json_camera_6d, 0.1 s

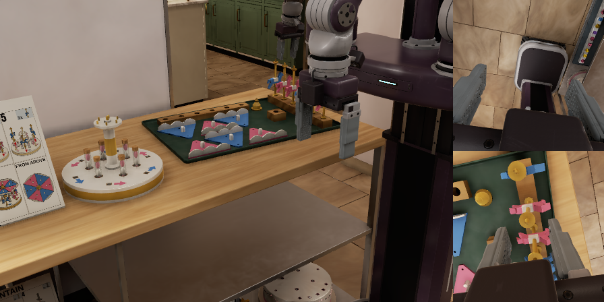R 223 -357 1963, -5 85 53, 89 -20 41, 46. L 173 -17 931, 2 92 40, -58 -31 75, 94. Base. Camera 1466, -2 -92 -40
{"right": {"position": [0.223, -0.357, 1.963], "rotation": [-0.455, -0.494, 0.741, 0.889, -0.201, 0.411], "gripper": 0.046}, "left": {"position": [0.173, -0.017, 0.931], "rotation": [-0.812, 0.249, -0.527, -0.583, -0.310, 0.751], "gripper": 0.094}, "base": [0.000, 0.000, 0.000]}

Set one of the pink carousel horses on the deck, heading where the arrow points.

{"right": {"position": [0.223, -0.350, 1.967], "rotation": [-0.455, -0.494, 0.741, 0.889, -0.201, 0.411], "gripper": 0.046}, "left": {"position": [0.173, -0.017, 0.931], "rotation": [-0.812, 0.249, -0.527, -0.583, -0.310, 0.751], "gripper": 0.094}, "base": [0.000, 0.000, 0.000]}
